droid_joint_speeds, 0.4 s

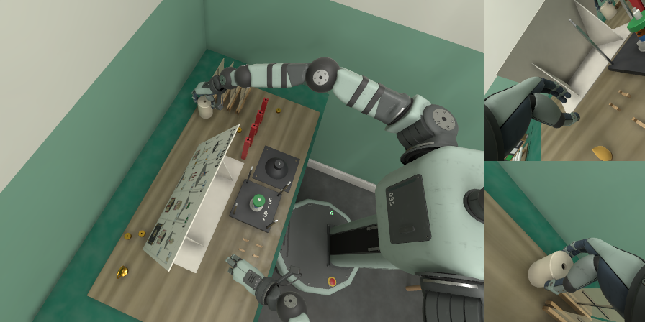R joints 96 26 32 40 23 -15 -35, 700 -390 77, 0 0 -100, 97 -24 0, 52, tips 12 5 105, 20 69 105, 5 69 105, -8 34 52. L joints 124 39 11 127 -20 35 -70, 486 171 110, 28 -13 -95, -86 41 -31, 30, tips 12 -18 105, 20 -60 106, 6 -60 106, -8 -34 55. Torso joints 727. Base. Camera 540 168 880, -2 -39 -92, -99 -14 8

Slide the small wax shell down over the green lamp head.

[0.26, 0.04, -0.04, 0.19, 0.12, -0.03, -0.02, 0.54, 0.000, 0.000, 0.000, 0.000, 0.000, 0.000, 0.000, 0.000, 0.000, 0.000, 0.000, -0.007, 0.00, 0.00, 0.00, 0.00, 0.00, 0.00, 0.00, 0.63, 0.000, 0.000, 0.000, 0.000, 0.000, 0.000, 0.000, 0.000, 0.000, 0.000, 0.000, 0.000, 0.000, 0.000, 0.000, 0.000]
